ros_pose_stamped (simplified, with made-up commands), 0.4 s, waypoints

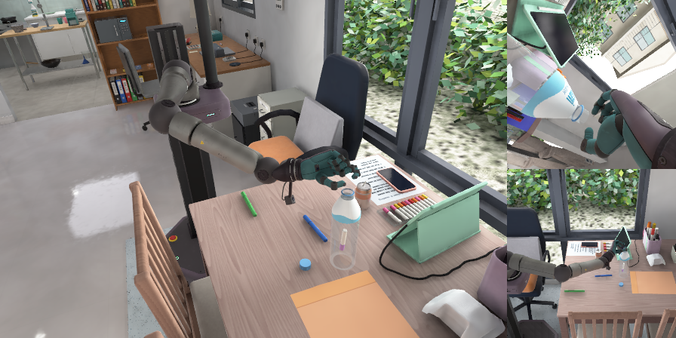R 803 303 291, 96 24 14, -25 97 8, 16, tips 17 24 107, 18 67 108, 6 44 69, -10 42 61, -21 40 55. Camera 1396 -120 780, -82 24 -53, 33 94 -8
pose: {position: {x: 0.8028, y: 0.3026, z: 0.2910}, orientation: {x: -0.052, y: 0.653, z: 0.122, w: 0.745}}
gripper: {position: 0.0157}
thumb: {thumb_x: 0.0168, thumb_y: 0.0244, thumb_z: 0.1071}
index: {index_x: 0.0180, index_y: 0.0667, index_z: 0.1077}
middle: {middle_x: 0.0064, middle_y: 0.0435, middle_z: 0.0692}
ring: {ring_x: -0.0095, ring_y: 0.0416, ring_z: 0.0607}
little: {little_x: -0.0214, little_y: 0.0404, little_z: 0.0549}

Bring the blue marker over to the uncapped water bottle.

pose: {position: {x: 0.7970, y: 0.3051, z: 0.2957}, orientation: {x: -0.053, y: 0.657, z: 0.120, w: 0.742}}
gripper: {position: 0.0138}
thumb: {thumb_x: 0.0169, thumb_y: 0.0266, thumb_z: 0.1062}
index: {index_x: 0.0170, index_y: 0.0667, index_z: 0.1077}
middle: {middle_x: 0.0064, middle_y: 0.0439, middle_z: 0.0742}
ring: {ring_x: -0.0105, ring_y: 0.0416, ring_z: 0.0635}
little: {little_x: -0.0214, little_y: 0.0404, little_z: 0.0579}
